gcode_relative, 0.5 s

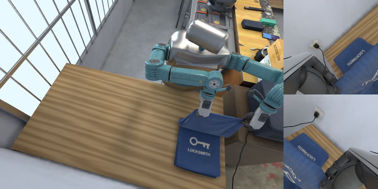R 493 -4 320, -23 7 -97, 96 -11 -24, 2, tips 20 31 125, 22 50 125, 5 46 125. L 519 223 320, -24 -1 -97, -96 11 24, 1, tips 14 -33 124, 21 -48 125, 4 -50 126. Base. Camera 839 -304 1045, -49 -3 -87, -13 99 4

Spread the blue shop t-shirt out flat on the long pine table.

T1 G91 G1 X-3.5 Y-0.5 Z4.8 A0.0 B0.0 C0.0 S0.0
T2 G91 G1 X-3.5 Y0.5 Z3.9 A0.0 B0.0 C0.0 S0.0
